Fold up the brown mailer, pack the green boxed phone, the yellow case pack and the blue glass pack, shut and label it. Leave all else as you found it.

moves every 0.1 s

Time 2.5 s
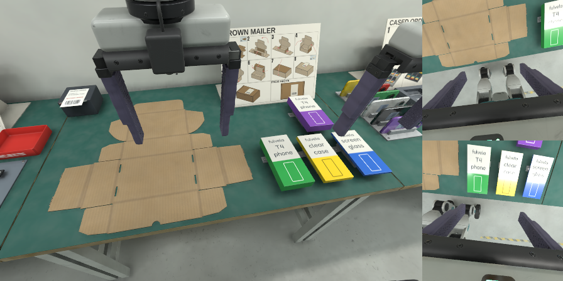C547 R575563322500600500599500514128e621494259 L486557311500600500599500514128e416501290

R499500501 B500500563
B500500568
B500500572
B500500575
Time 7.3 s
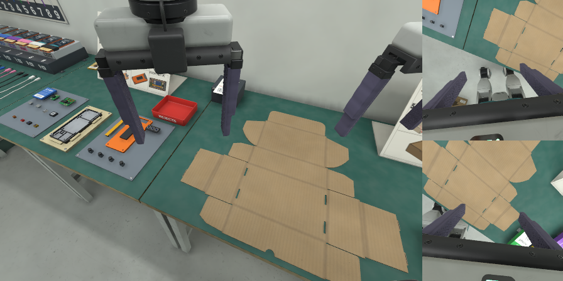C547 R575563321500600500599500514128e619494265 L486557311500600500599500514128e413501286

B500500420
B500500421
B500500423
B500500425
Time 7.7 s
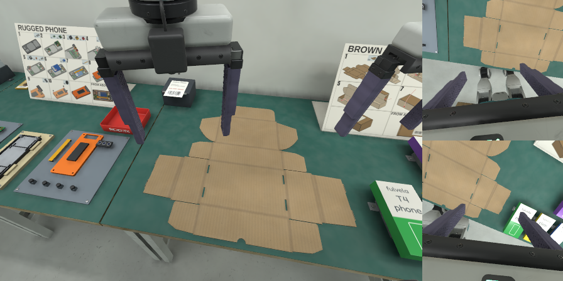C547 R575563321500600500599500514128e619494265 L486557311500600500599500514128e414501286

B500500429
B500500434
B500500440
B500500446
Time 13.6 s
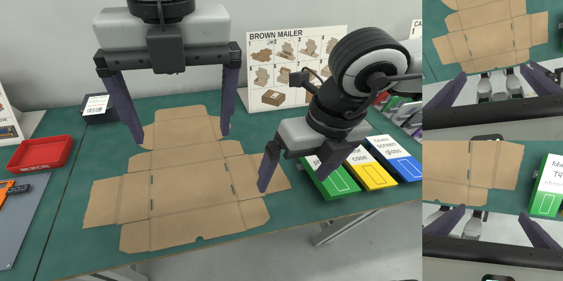C547 R541592309500600500598500520128e614522292 L486557311500600500599500514128e415500288

R500511500500500500460 L480515491500499500460
R500523500500500499460 L461530482500499500460
R499526500500500499460 L454535479500498500460
R499526500 L454534479
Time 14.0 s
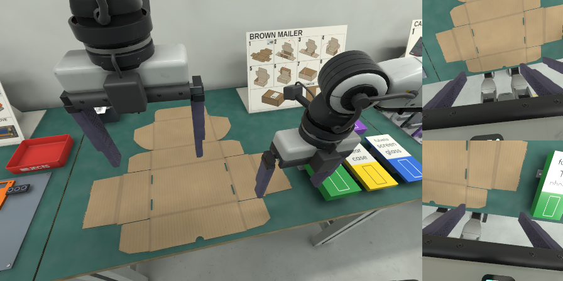C547 R541600309501600500598500520119e614525293 L473567305500600501599499516128e401506284

R501526500501500500460e498507503 L455534479499498501500
R500524500501500500460 L455534479
R499514500501500500460 L454534479500498500460
R500505500500500500460 L456535480500498500460
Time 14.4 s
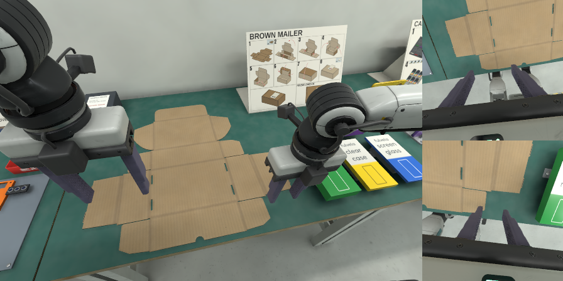C547 R541610309501600500598499520039e613528294 L452582295501600501598499518080e381517271

R500500500500500500462 L458537480499498501460e468522462
L463541482499499501460e473523463
L476549489500499501460e483525477
L488552495e494522493
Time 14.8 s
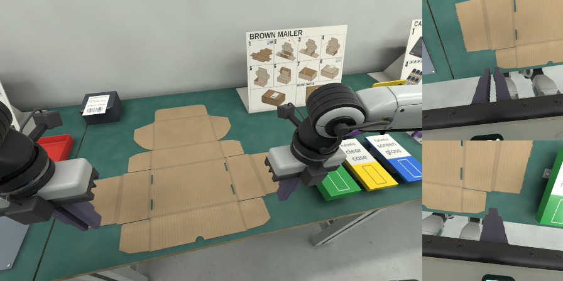C547 R541610309501600501598499520000e613528295 L437601288500600500598499521000e369528256

R501501500 L496533498
L499510500
hold
hold
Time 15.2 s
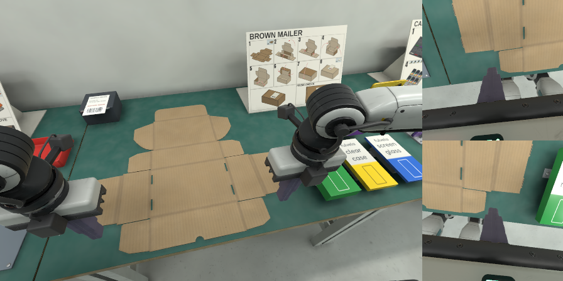C547 R541610309501600500598499520000e613528294 L436610288500600500598500521000e369531256

hold
hold
R500514500 L501514500
R499529500500499501500 L501529500
R499535501 L500535500
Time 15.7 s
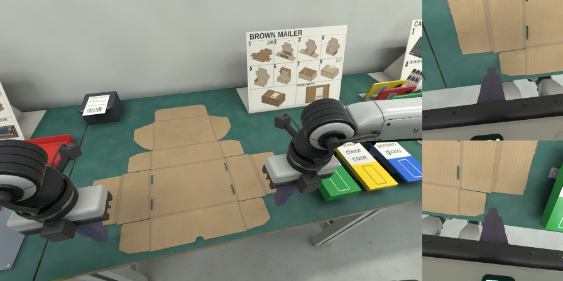C547 R541618309500600500598500521000e613531295 L436618288500600500598500521000e369534257

R500532501500500500500 L500532500
R499526500 L501526500500501499500
R498519499 L502519501
R498510499 L502510501
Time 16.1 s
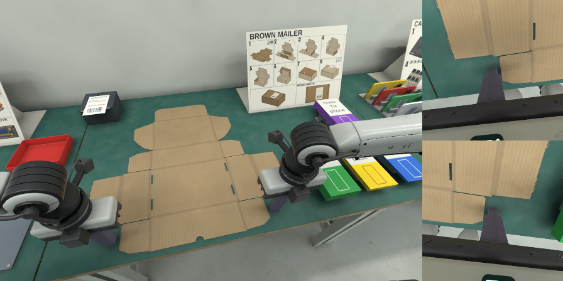C547 R541628310501600500598499521000e611536297 L437628288500600500598500520000e370540259

hold
hold
R496502499 L504502500
R493501499 L507501501
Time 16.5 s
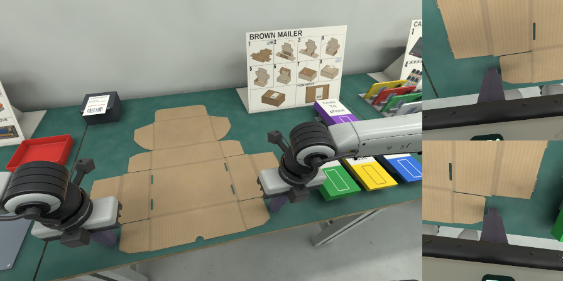C547 R540628309501600500598499521000e610536298 L437628288500600500598500520000e371540259

R490501499e494498506 L510501502
R491500499e493497506 L508500502
R494497499 L504496501500500500500
R496492499 L502492501
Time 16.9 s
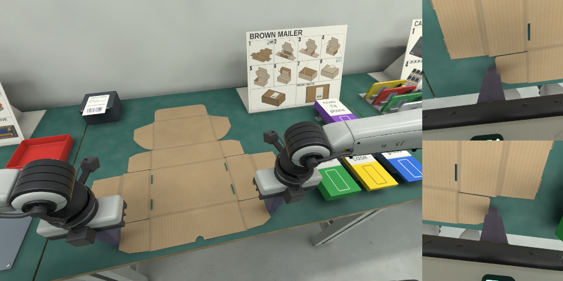C547 R538627309501600500598499521000e608535299 L439627288499600500598501520000e372540262

R495486499 L504486501e501490502
R493483499 L507483501
R490481498 L510482502
R487481498 L513481503
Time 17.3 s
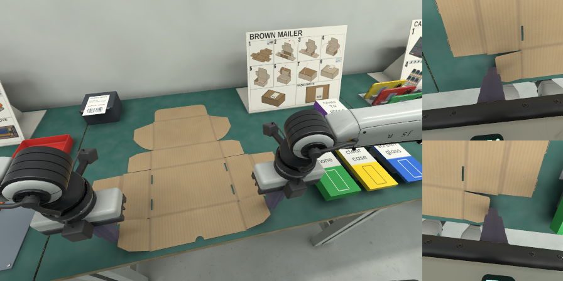C547 R537621309502600500598498520000e607533300 L441621289498600499598502520000e373536264

R484482497 L517482504
R480485496 L520485504
R477491495 L523492505
R474498495 L526498505
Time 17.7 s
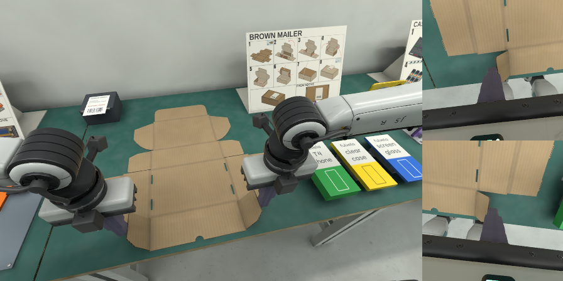C547 R528614307501600500598499521000e602529304 L449614290499600500598501520000e377533270

R474501495 L526500506
R475499495500500503500 L525499505501500498500
R475501495499500506500 L524502505501500494500
R475505495498500508500e494505504 L524506505502500491500
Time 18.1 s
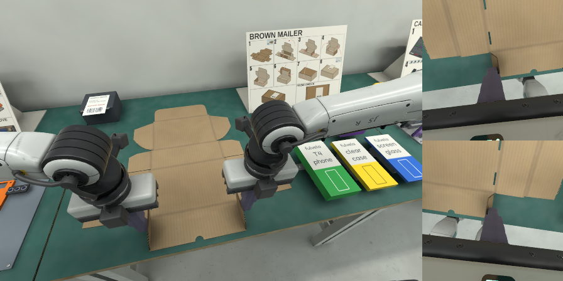C547 R517614305496600499598505521000e594531309 L460615293505600501598495520000e384535278

R477511496498500510500 L523510505502500490500
R479515496498500510500 L521515504502500490500
R484518497498500510500 L517518503502500491500
R487519498499500509500 L512519502502500491500
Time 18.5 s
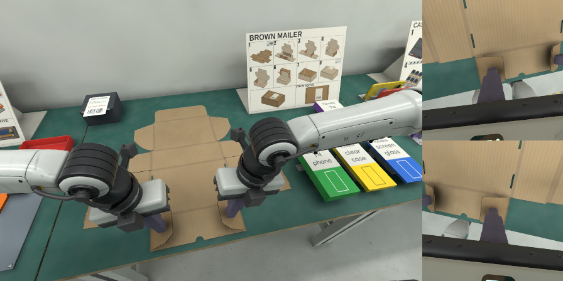C547 R509622303481598496596519520000e594537308 L468622294518598504596481520000e384541277

R492518498499500507500 L508517502501500492500
R495514499499500505500 L505514501501500494500
R499508500499500503500 L502509500
R500504500
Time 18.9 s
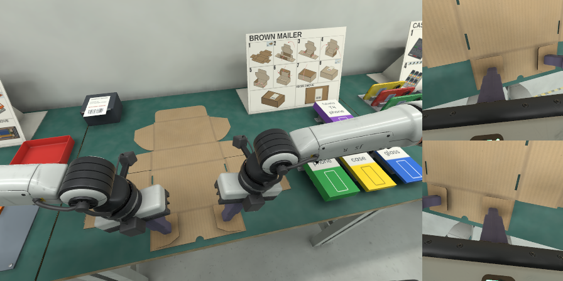C547 R507627303475597495594526520000e597542307 L470627295525597506595474519000e381546274

hold
hold
R504493501501500496500 L496493499499500504500
R508482501501500492500 L492481498498500508500
R513472503502500489500 L488472497498500511500
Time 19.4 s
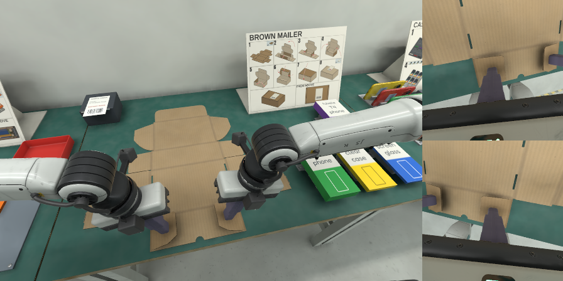C547 R509623303480598496596520520000e595539308 L468622294520598504596480520000e383543276

R516468505503500488500 L483469498497500512500
R517464515502500488500 L478464508497500512500
R517464527502500489500 L474463519498500511500
R516477540501500493500 L470477531498500507500
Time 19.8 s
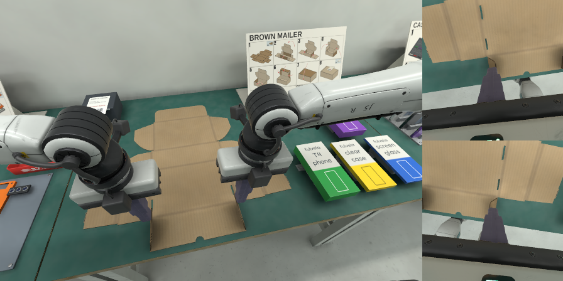C547 R516608310497600500598503521000e592528309 L459608298503600501598497520000e385532278

R515493549500500497500 L467494540499500503500
R515503554e503500499 L465503543e491499490
R515505554 L465504544
R515504554 L465504544
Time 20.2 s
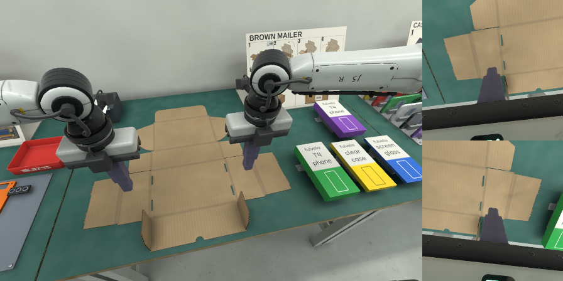C547 R523607332500600499598500521000e593528309 L444607316500600499598500520000e382531275

R514506554 L466506544
R513510553 L468510544
R512517551 L470516543
R508529545 L476528538
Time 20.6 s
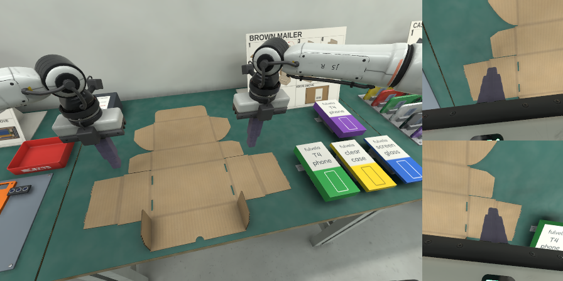C547 R528611355500600499598501521000e588532311 L430611335501600499598500520000e383534277

R505537535 L482537530
R502526520 L491526517
R500509507 L498509506
hold
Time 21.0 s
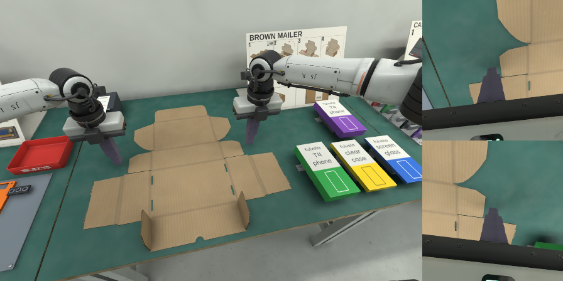C547 R530621365500600499598500521000e582538313 L425621343500600499598500520000e387539280

hold
hold
hold
R499511501 L500511501
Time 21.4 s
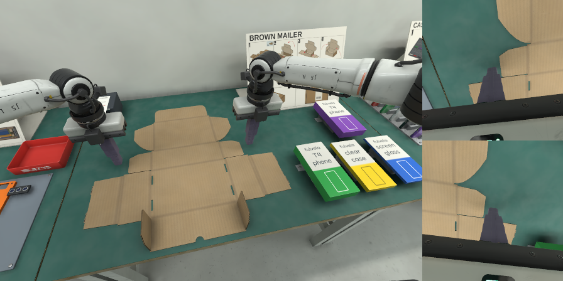C547 R530621365500600500598500521000e582538314 L425621343500600500598500520000e387539280

R498520502 L501520502
R497520501 L502520502
R496512500501500500500 L503512501
R496506499 L504505501
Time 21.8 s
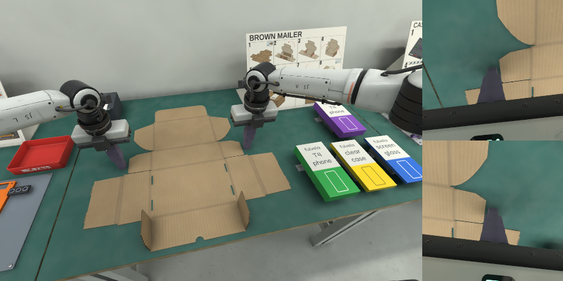C547 R528629365500600500598500521000e580542314 L425629343500600500598500520000e388543281

R495501499 L505501502
R494501499 L506501502
R494500499 L506500501
R495497499 L504497500
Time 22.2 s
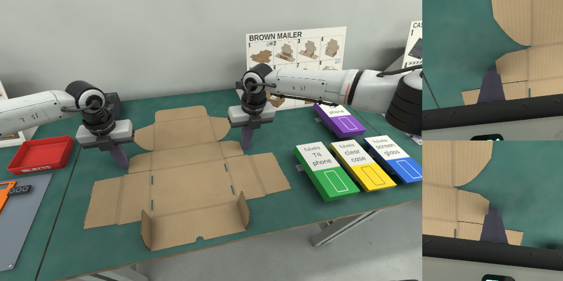C547 R527629365500600500598500520000e579542314 L427629344500600500598500521000e390543282

R497492499 L503492500
R495486499 L504486501
R493483499 L506482502e501490502
R490481498 L509481502e503488504
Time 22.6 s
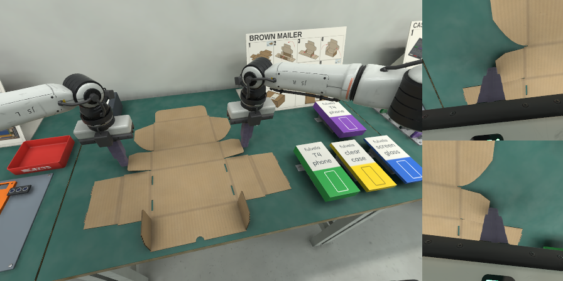C547 R526624365501600501598499520000e579540315 L428624344499600500598501521000e390541282

R487481497e495488502 L513481502e502492502
R483482496 L517482503e505493504
R480485496 L520485504e508492506
R476492495 L524492505
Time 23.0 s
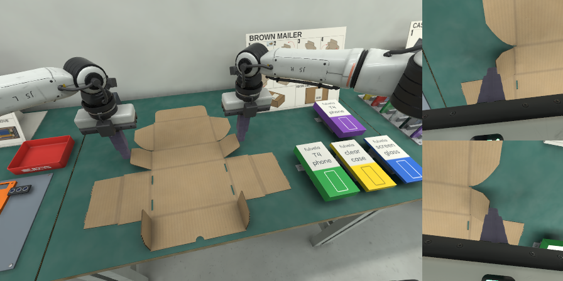C547 R521616364501600501598499520000e576535316 L433616346499600500598501521000e392537285

R473499495 L526499505
R473502495 L526502505
R475499495500500502500 L525499505501500498500
R476501495499500505500 L525501505501500495500
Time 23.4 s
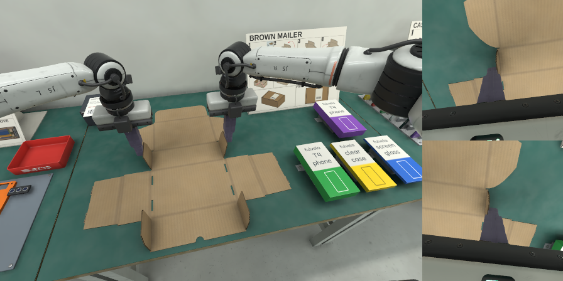C547 R510615361500600500598500521000e569535317 L444615348501600500598499520000e398537289

R476506495498500508500 L524506505502500492500
R477511495498500510500 L523511505502500490500
R479515496498500510500 L521515504502500490500
R483518497498500510500 L517518504502500491500
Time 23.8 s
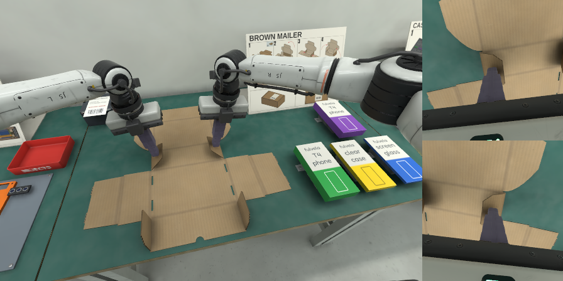C547 R500619359487599497597514520000e568539317 L454619350514599503597486520000e399541289

R487520498498500509500 L513519503502500491500
R492518499499500507500 L508518502501500493500
R496515499499500505500 L504515501501500495500
R499508500500500503500 L502508500501500497500
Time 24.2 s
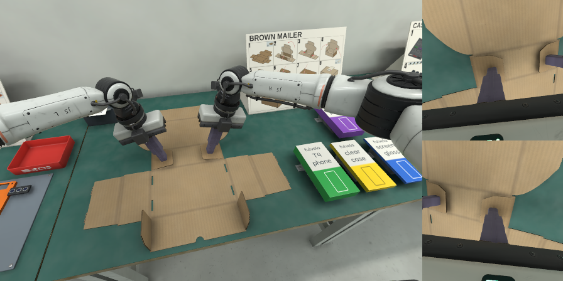C547 R496627359475597495595525520000e570546316 L458627351524597505595475520000e398547288

R500504500 L501504500
hold
hold
R503493500500500495500 L497493499499500504500
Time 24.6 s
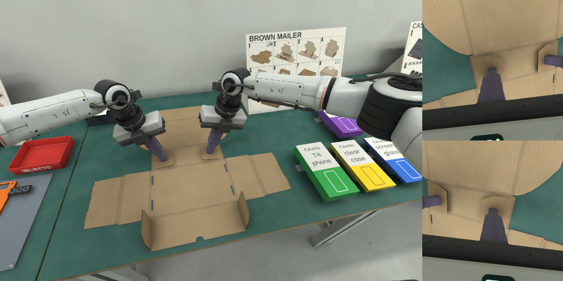C547 R496627359475597496595525520000e570546316 L458627351525597506595475520000e398548288

R508482501501500491500 L492482498498500508500
R513472503502500490500 L487472498498500511500
R516468502502500489500 L484468495498500512500
R516464494502502488500 L485464486497499512500
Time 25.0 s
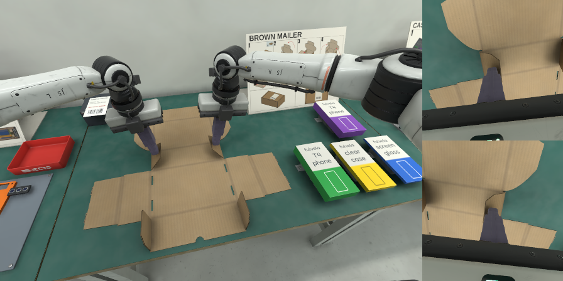C547 R501614359491600498598509520000e568538317 L452614348508600502597491521000e399539289

R512462484500505489540 L488463477497495511540
R504472480495515497540 L496472469498482507540
R496486479490526504540 L502486465498468502540e486485490
R491495479487532507540 L504495463499462500540e485490489
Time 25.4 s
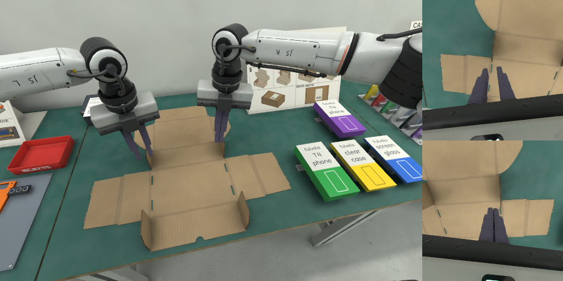C547 R502604350492599491599507491012e571531316 L451604335500600501585500552031e395530287

R488496479487533508540 L505497463499461500540
R488496480488532509540e519503496 L506497462499461500540
R489496480488532509540 L507497462499460499540
R488496481487532508539 L506497463499460499524
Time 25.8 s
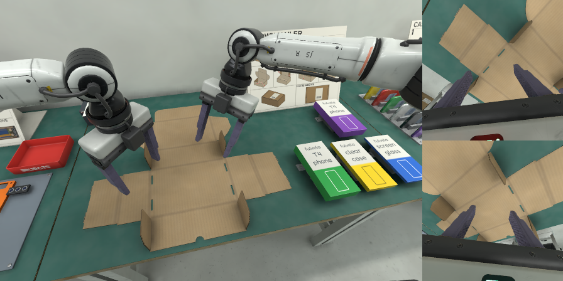C547 R497601341472594482581513443091e579532315 L454602318500600501541499591104e389528282

R487496481487532508500 L506496463499461500500
R488496482488532508500 L506497463499461500500
R488496483488532508500 L506500463499463500500e493496494
R487498484488532508500 L507508460499475499500e497498496
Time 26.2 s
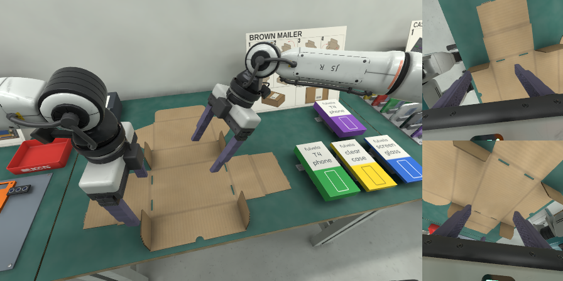C547 R492600334453587484543507410100e589535311 L457602302500600500487500599104e386527279

R485504485489530508500 L508515460499487500500
R480520486492519505500 L505511474500495500500
R474535487
R471543490 L500501500499500499500
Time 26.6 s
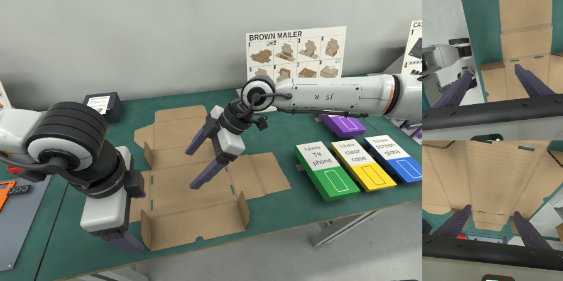C547 R482611327445582488521499402100e590540310 L459605293500600501480499598104e386527278

R474542494500500501500
R485526497 L500500500
R496509499
R500501501501500500500
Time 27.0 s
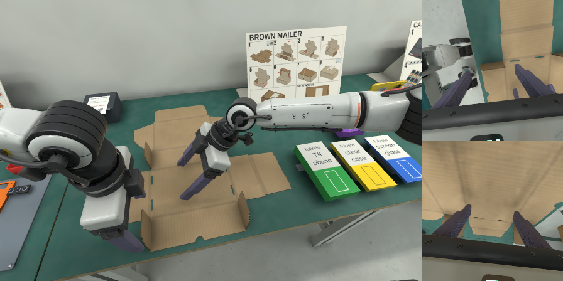C547 R476620326444582488521500402100e584546312 L458606293500600500480500598104e385528278

hold
R499501500 L500503500
R494509499e491500503 L500515501
R488517498e488505503 L500527502
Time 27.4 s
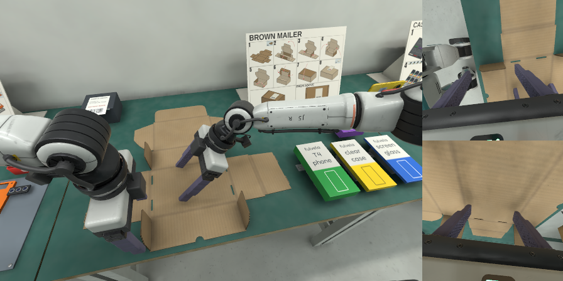C547 R474623326444582488521500402100e582546313 L458610293500600500480500598104e385529279

R491518499 L499531503
R497516499 L499528504
R501509500 L499516506
L499504509
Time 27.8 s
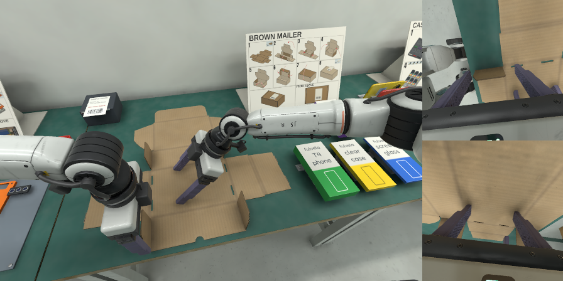C547 R473626326443581488520500402100e579549313 L458620295500600500480500598104e386535280

L498495510
L498491509
L498489510
L498488512500499501497
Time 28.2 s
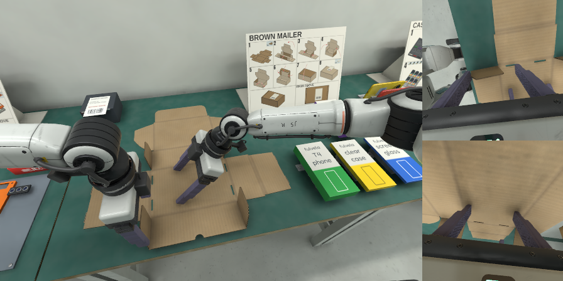C547 R473626326443581488520500402100e580549313 L457616299500600499480501598105e386534280

L497487514
L497487517
L496489519503500500490
L496491519503500500480
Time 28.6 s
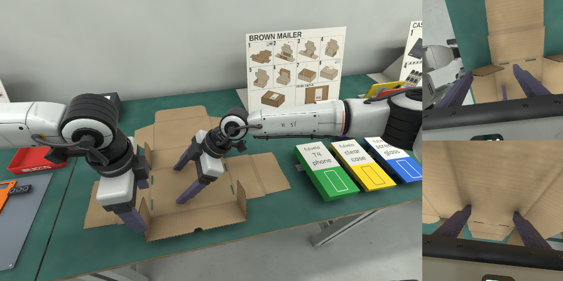C547 R473626326443581488520500402100e579549314 L457610304500600498480502598088e386531280

L495493520
L495496520502500501488
L496499519
L496502519
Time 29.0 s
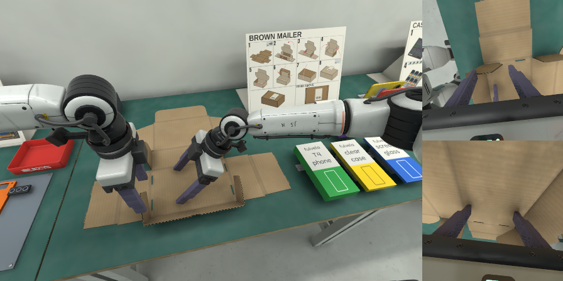C547 R473626326443581488520500402100e579549313 L455607311500600498480502598075e387530281

L496503520
L496505520
L496505517
L497506514
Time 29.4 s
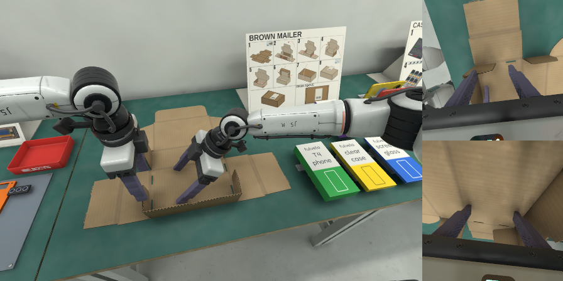C547 R473626326443581488520500402100e580549313 L454608318500600499480501598074e389531282

L497506512
R503505499 L497505509
R511489501 L498504506
R522470503
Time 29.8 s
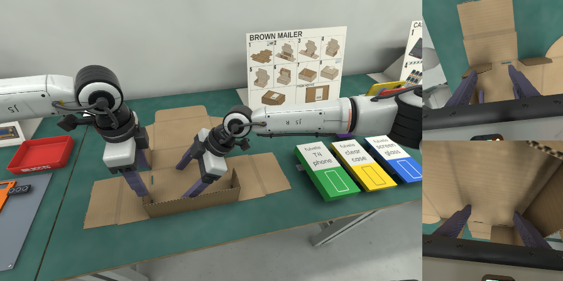C547 R476623326444582488520500402100e582548313 L453609320500600499480501598074e390531282

R524455505
R525455503
R524458499
R522465492
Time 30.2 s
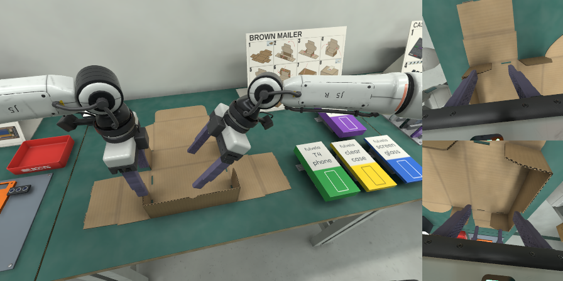C547 R487604327444582489520501402100e593539309 L453609320500600499480501598074e390531282

R512485479e516487492
R500509470e506497496 Le499497499
R487529477
R478540490
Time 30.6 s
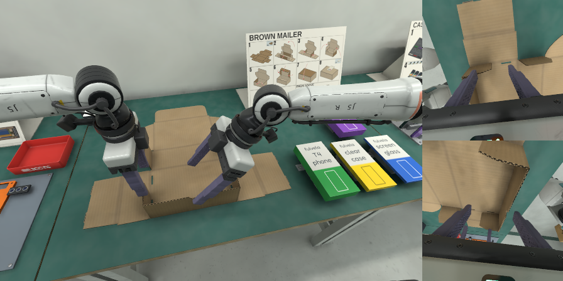C547 R485609317444582488521500402100e596537308 L453609320500600500480500598074e389530283

R474543499500500500500
R474541503
R481530503
R488518502
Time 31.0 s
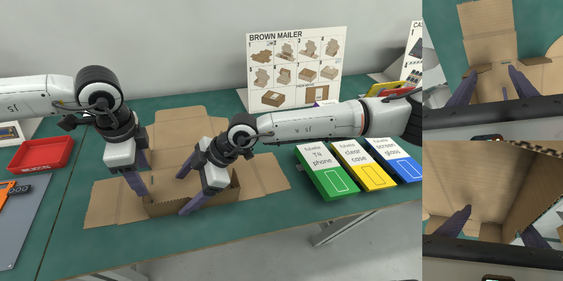C547 R475624317444582488521500402100e584547312 L453609320500600499480501598074e390530282

R494512502
R498511501
R501508501
hold
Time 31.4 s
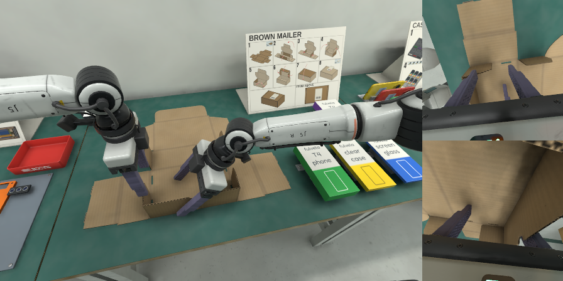C547 R474627318443582490521502402099e583549313 L453609321500600500480500598074e390530283

hold
L497489513
L495478526500500500530
L493483537
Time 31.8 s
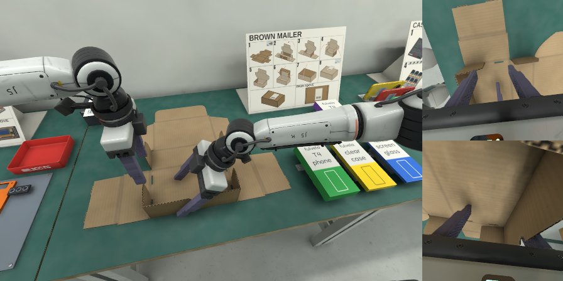C547 R474627318443581490520502402100e583549312 L452603328500600500480500598074e391528284

L492495543
L491502546
L491506544
L494521530
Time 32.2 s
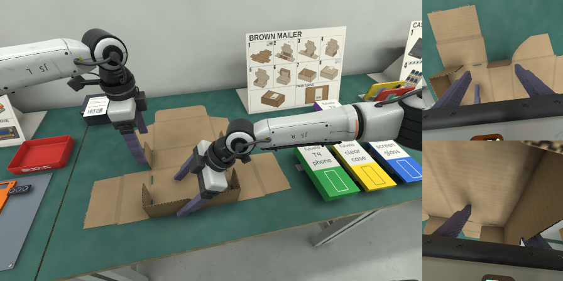C547 R474627318443581490520502402100e583548312 L448604345500600499480501598104e399530289

L497536514
L499539504
L500532499
L501518494
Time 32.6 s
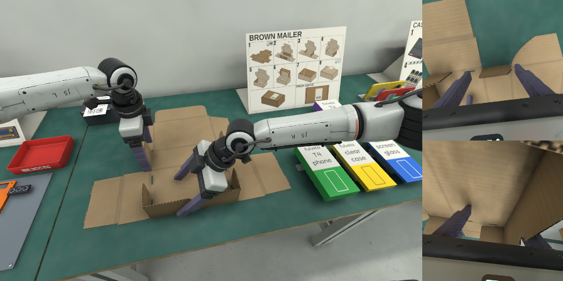C547 R474627318443581490520502402100e583548312 L448619347500600499480501598104e401537291

L502504491
L502496492
L501493493
L502490491e494491497
